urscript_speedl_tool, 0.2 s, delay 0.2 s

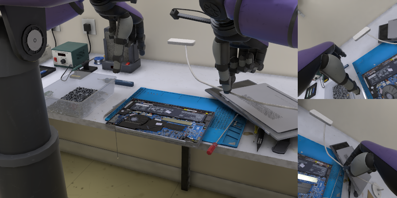R 242 434 974, 0 100 0, 60 0 80, 0, tips 26 73 216, 29 90 219, 11 77 119, -17 72 106, -37 70 96. L -80 399 1168, 0 100 1, -42 1 -91, 120, tips 26 19 216, 27 -179 219, 11 -76 130, -17 -70 116, -38 -68 104. Camera 577, -1 44 90, 100 3 0

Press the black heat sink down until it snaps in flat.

speedl(in_tool([0.000, 0.000, 0.000, 0.00, 0.00, 0.00]), a=5) # right
rq_move(247) # right
set_thumb([0.002, -0.026, 0.003]) # right
set_index([0.000, 0.025, 0.004]) # right
set_middle([0.000, -0.003, 0.016]) # right
set_ring([0.000, 0.003, 0.023]) # right
set_little([0.001, -0.006, 0.015]) # right
speedl(in_tool([0.000, 0.000, 0.000, 0.00, 0.00, 0.00]), a=5) # left
rq_move(72) # left
set_thumb([0.000, 0.000, 0.000]) # left
set_index([0.000, 0.000, 0.000]) # left
set_middle([0.000, 0.000, 0.000]) # left
set_ring([0.000, 0.000, 0.000]) # left
set_little([0.000, 0.000, 0.000]) # left
